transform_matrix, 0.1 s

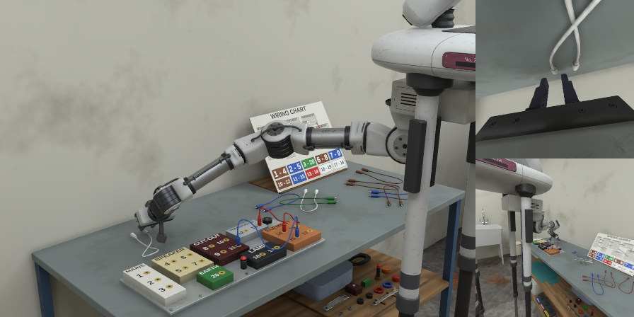R 884 422 34, 76 -15 -64, 19 98 -1, 26. Base. Camera -552 1342 772, 70 -64 -30, -68 -73 -2
matrix: -0.626 0.191 0.756 0.884 0.113 0.981 -0.155 0.422 -0.771 -0.011 -0.636 0.034; gripper: 0.026
base: 0.000 0.000 0.000

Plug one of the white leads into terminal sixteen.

matrix: -0.623 0.194 0.758 0.888 0.114 0.981 -0.156 0.421 -0.774 -0.011 -0.633 0.015
